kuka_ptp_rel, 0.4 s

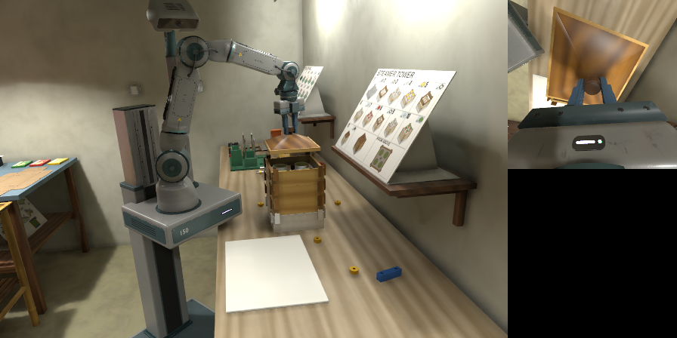R joints -50 11 12 99 0 68 82, 277 403 350, -1 5 -100, 34 94 4, 29. Torso joints 519. Base. Camera 1078 -683 615, -65 70 -29, 74 67 -6

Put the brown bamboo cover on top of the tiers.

PTP_REL {A1 4.80, A2 -1.46, A3 -2.53, A4 4.53, A5 1.03, A6 -2.91, A7 -7.64}
GRIP(0.0)
